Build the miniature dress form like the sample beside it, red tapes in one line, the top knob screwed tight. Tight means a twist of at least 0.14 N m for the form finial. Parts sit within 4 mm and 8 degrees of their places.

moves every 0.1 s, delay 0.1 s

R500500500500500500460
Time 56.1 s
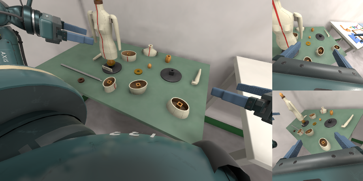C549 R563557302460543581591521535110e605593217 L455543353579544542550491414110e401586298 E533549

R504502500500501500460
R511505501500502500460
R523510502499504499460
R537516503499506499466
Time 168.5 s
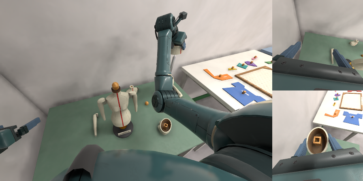C545 R557563404553564556575496434063e526581318 L387597300477557579596500528110e409606194 E479545

R507508514
hold
R501502502
hold
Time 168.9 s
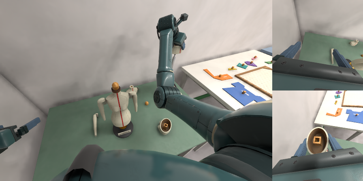C545 R559565409552564556574500432063e528578320 L387597300477557579596500528110e409606194 E479545

hold
R500500500
R500501501
R499503501500500501500
R499505502
R499506502500499501500
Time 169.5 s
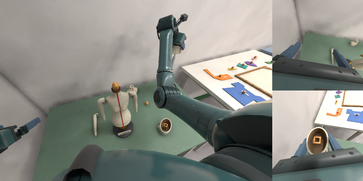C545 R559566409552565556574500432063e528579320 L387597300477557579596500528110e409606194 E479545

R499506501499499501500
R499506500
R500506500
R500506500
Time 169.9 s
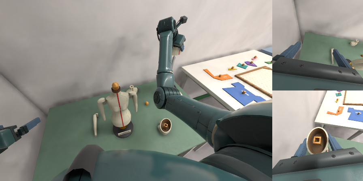C545 R559568410550566556574501433063e528579320 L387597300477557579596500528110e409606194 E479545

R500506500
R500500500500500500500
hold
hold
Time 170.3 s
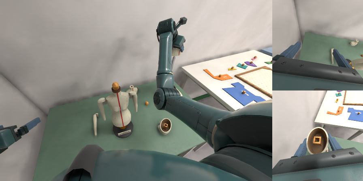C545 R559569410551565556574501433063e528580319 L387597300477557579596500528110e409606194 E479545

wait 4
R500499501
R500497501
hold
hold
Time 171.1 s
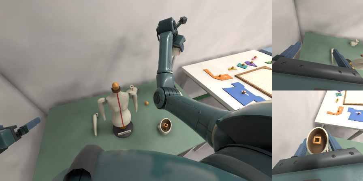C545 R559568410551565556574501433063e528579320 L387597300477557579596500528110e409606194 E479545

hold
R500501500
R499502501499500501500
R499504502
R499505501499499500500
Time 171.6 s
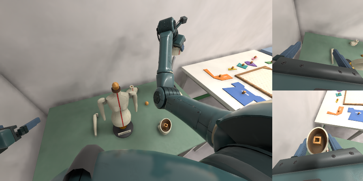C545 R559568410550566556574501433063e528579320 L387597300477557579596500528110e409606194 E479545

R500506500
R500500500500500500500
hold
hold
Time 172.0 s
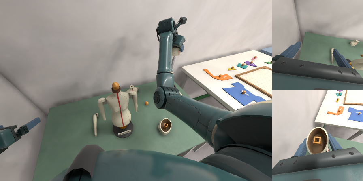C545 R559569411550566556574500433063e528579320 L387597300477557579596500528110e409606195 E479545

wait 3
R500499500
R500498500499500500500
hold
R500499500500500500500
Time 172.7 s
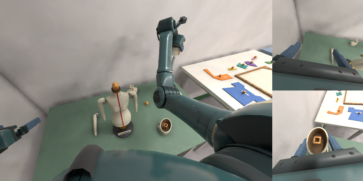C545 R559569410550566556574500433063e528578320 L387597300477557579596500528110e409606194 E479545

hold
hold
R500500501
R500500503
R500501503
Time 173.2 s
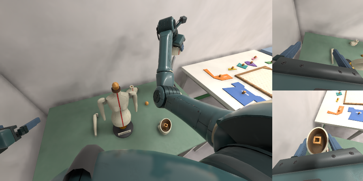C545 R559568411550566556574500433063e528578320 L387597300477557579596500528110e409606194 E479545

R500503502
R500505501
R499506500500500501500
R499509500
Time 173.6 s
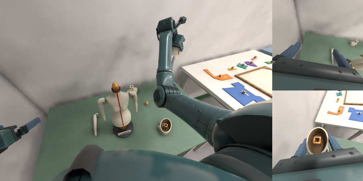C545 R559569412550566556574500433063e528578321 L387597300477557579596500528110e409606195 E479545

R500500500500500500500
R501500501499500500500
hold
R500500500
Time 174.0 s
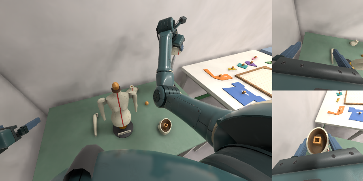C545 R559569412550566556574500433063e528578320 L387597300477557578596500528110e409606194 E479545

hold
hold
hold
R500499499
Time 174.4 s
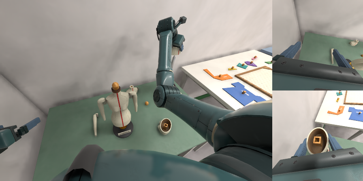C545 R559569412550566556574501433063e528578320 L387597300477557579596500528110e409606194 E479545

hold
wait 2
R499500501501500500500
R499500503502500499500
R499501503503500499500
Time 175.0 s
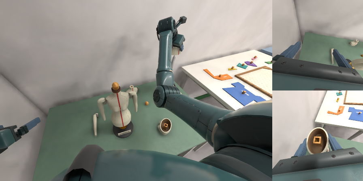C545 R559569412550566556574501433063e528578320 L387597300477557579596500528110e409606194 E479545

R500503502
R500505501
R500507500
R500500500
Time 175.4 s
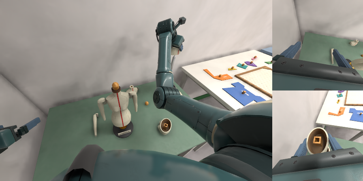C545 R558569413551563558574502433063e528579320 L387597300477557579596500528110e409606195 E479545

hold
hold
hold
hold
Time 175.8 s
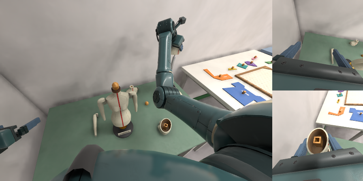C545 R558569412550564558574502433063e527579320 L387597300477557579596500528110e409606194 E479545

hold
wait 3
R500500501502501499500
R500499503505501498500
R500501503506501497500
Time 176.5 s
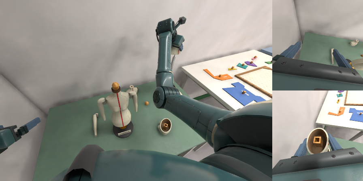C545 R559569413551563558574502433063e528579320 L387597300477557579596500528110e409606194 E479545

R500502502505500497500
R500504501
R501507501
R500500500500500500500
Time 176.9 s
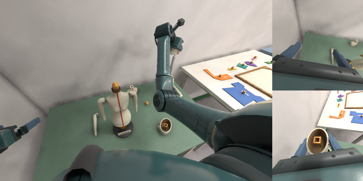C545 R559569414554557562574504432063e528582318 L387597300477557579596500528110e409606195 E479545

R500499501
hold
hold
hold
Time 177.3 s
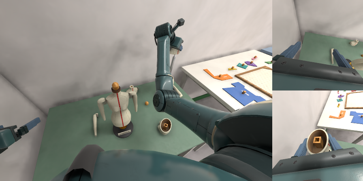C545 R558569414554557562574504433063e528581318 L387597300477557579596500528110e409606194 E479545

hold
R501501500
hold
hold
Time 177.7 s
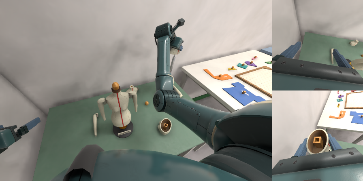C545 R559569414554557562574504432063e528581318 L387597300477557579596500528110e409606194 E479545

hold
R500497499
R500494497501501500500
R500493493505501498500
R500495489508500496500
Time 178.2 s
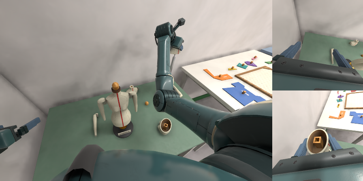C545 R559568413554557562573505432063e528581318 L387597300477557579596500528110e409606194 E479545

R501497488509500495500
R501498490507501496500
R501499495
R500500498
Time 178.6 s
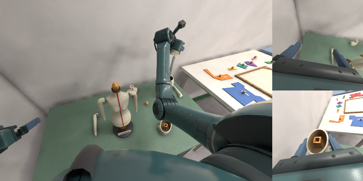C545 R559566409557546568573508432063e527588313 L387597300477557579596500528110e409606194 E479545

hold
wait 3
R500501500
R501502501501500499500
R501504501
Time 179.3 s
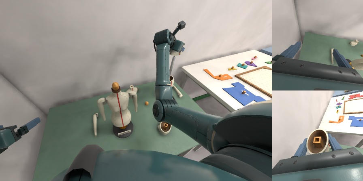C545 R559566408558546568573508432063e527589312 L387597300477557579596500528110e409606194 E479545

R500505501
R500506500
R500506500
R500505500
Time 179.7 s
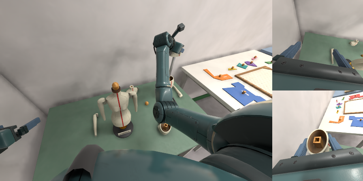C545 R560569409558545568573508432063e528590311 L387597300477557579596500528110e409606194 E479545

R500505500
R500506500
R500506500
R500506500
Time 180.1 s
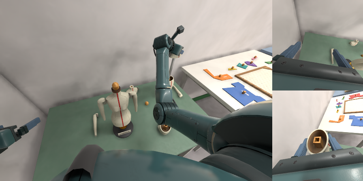C545 R560571409558545568573508432063e528591310 L387597300477557579596500528110e409606194 E479545

R500505500
R500505500
R500504500
R500504499
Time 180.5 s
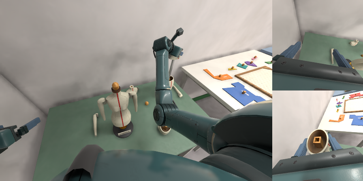C545 R560573409558544568573508432063e528592309 L387597300477557579596500528110e409606194 E479545

R500503499
R500502500
hold
hold
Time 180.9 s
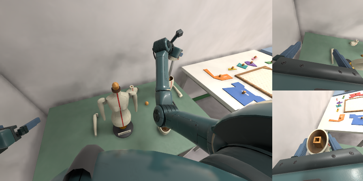C545 R559574409558545568573508432063e528593309 L387597300477557579596500528110e409606194 E479545

hold
R500506500
R500514500
R500526500e506511491
R501534501
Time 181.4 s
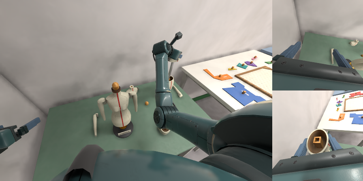C545 R559578409558544568573508432063e528594308 L387597300477557579596500528110e409606194 E479545

R501541501
R500544500
R500544500
R500542501
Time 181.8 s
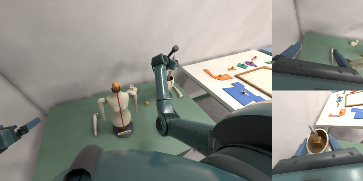C545 R560595409559544568573508432063e531599303 L387597300477557579596500528110e409606194 E479545

R500542501499499500500e509508491
R501539501e509507493
R501529500e506505495
R500519500
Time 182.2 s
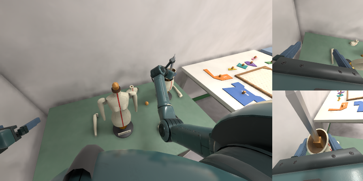C545 R560610410558545568573507432063e534603299 L387597300477557579596500528110e409606194 E479545

R500509500
hold
hold
hold
R499502501
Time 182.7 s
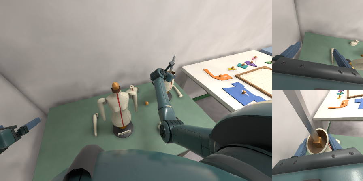C545 R560615410558545568573508432063e535604298 L387597300477557579596500528110e409606194 E479545

R499503501500501501500
R499502501
R500501500500500500525
R499501500500500500500
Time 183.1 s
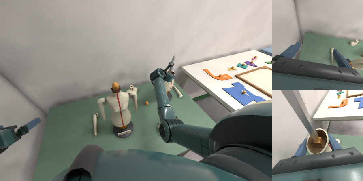C545 R560616410558545567573508432063e534603298 L387597300477557579596500528110e409606194 E479545

hold
hold
hold
hold
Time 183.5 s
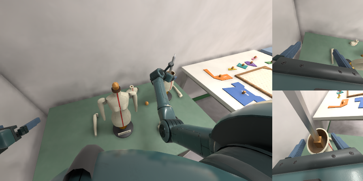C545 R560616410558545567573508432088e534603298 L387597300477557579596500528110e409606194 E479545

hold
R496497496
R492493490
R485489483
R482487479e490507484
R487490485e505507491
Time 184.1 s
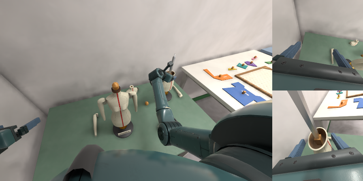C545 R556614406558545567573508432088e532604295 L387597300477557579596500528110e409606194 E479545

R495496494e522505500
Re531503506
Re532501508
Re532499509
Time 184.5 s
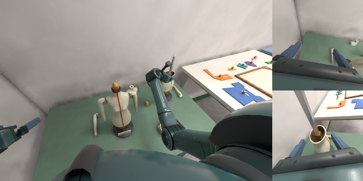C545 R553611402558545568573508432088e538607294 L387597300477557579596500528110e409606194 E479545

R498500491501499500514e525502500
R492500476501498499500e515510483
R489502461502497498500e510517467
R491507452503495497500e514520455
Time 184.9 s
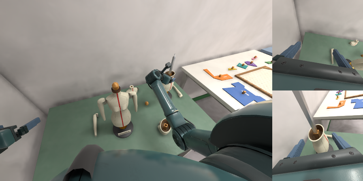C545 R552611398558544569574508433099e548608293 L387597300477557579596500528110e409606194 E479545

R495513449504494497500e519519447
R497516449505493497500e523514445
R497518450506493498500e525509444
R497522451506492500500e526504444
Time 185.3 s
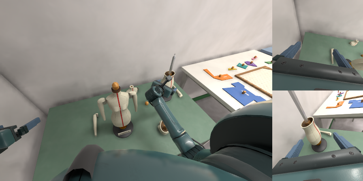C545 R549614380554539574578508439102e556616273 L387597300477557579596500528110e409606194 E479545

R496525452505492502500e527498445
R496526453504491503500
R495527452501491504500
R494527451496492504500
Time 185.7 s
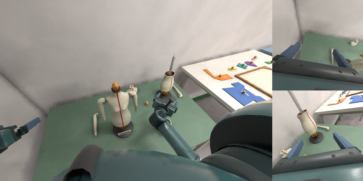C545 R547624360545533583585513449102e567615250 L387597300477557579596500528110e409606194 E479545

R492522450490493503500e518486461
R490516447484495502500e512487467
R489510451480497500500
R491506460480498498500e499495486
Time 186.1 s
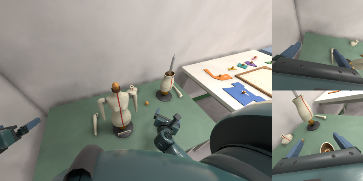C545 R544634336532545583590513458102e575609233 L387597300477557579596500528110e409606194 E479545

R495510475484499498500e501499498
R501519492490500498500e502501506
R504523504495500499500
R504520508498500500500
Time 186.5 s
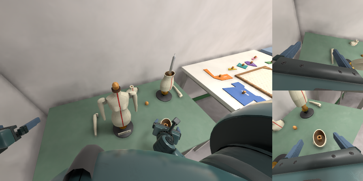C545 R542639325532562572591501458102e576608230 L387597300477557579596500528110e409606194 E479545

R503513506
hold
hold
hold
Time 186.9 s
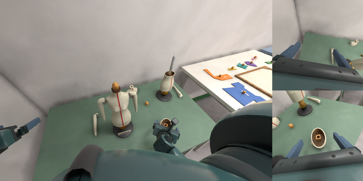C545 R543645327532563571591500458102e576609232 L387597300477557579596500528110e409606194 E479545

R501505503
R503511507
R505517511
R505520513
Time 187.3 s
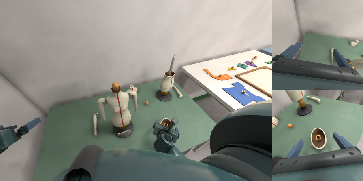C545 R544648329532563571591500458102e576609233 L387598300477557579596500528110e409606194 E479545

R506522514
R506522514499500501500
R505518512
R503514509
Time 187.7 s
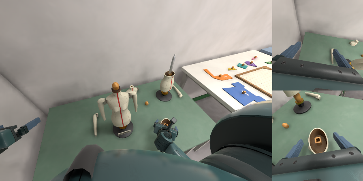C545 R546656334532563570591500458102e575611237 L387597300477557579596500528110e409606194 E479545

R502508505
hold
hold
R500500499500500500460
R500500499500500500460e503500502
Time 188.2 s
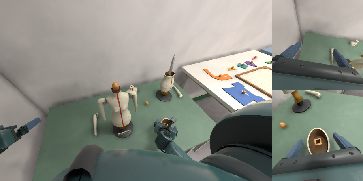C545 R547660337532564570591501458102e575611239 L387597300477557579596500528110e409606194 E479545

R500500500500500500460
R500499500500500500464
hold
R500500500
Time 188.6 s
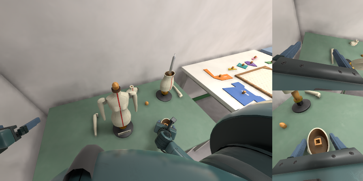C545 R547660337532564570591501458074e576611239 L387597300477557579596500528110e409606194 E479545

hold
hold
hold
R500493500
R500484500501500499500
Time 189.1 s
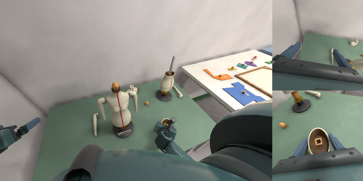C545 R547660337532564570591501458072e576611239 L387597300477557579596500528110e409606194 E479545

R502472500503500496500
R505462500505501491500
R509451499510502483500e501499499
R512442499514502476500
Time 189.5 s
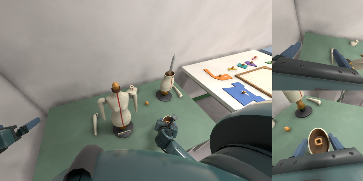C545 R548649336536559572591497458072e576611238 L387597300477557579596500528110e409606194 E479545

R513437499516503472500
R513435498517504470500
R511434498518505469500e504501510
R509434499518506468500e506501515
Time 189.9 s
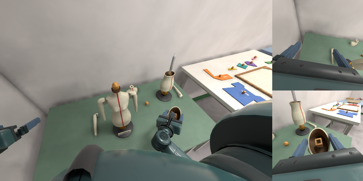C545 R553624335555526579583473451072e576611238 L387597300477557579596500528110e409606194 E479545

R507433499517508468500e504502518
R505433498517509467500e504502520
R502434498517511467500e504502523
R500435498518513467500e505502527
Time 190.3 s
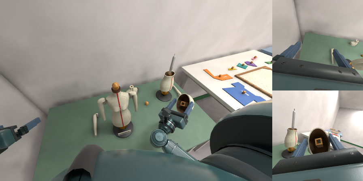C545 R556597334565479573560455434072e578611245 L387598300477557579596500528110e409606194 E479545

R498437499518515469500e505501530
R497439499518517470500e506499532
R494442499518518471500e506496534
R492445500519519472500e508494536
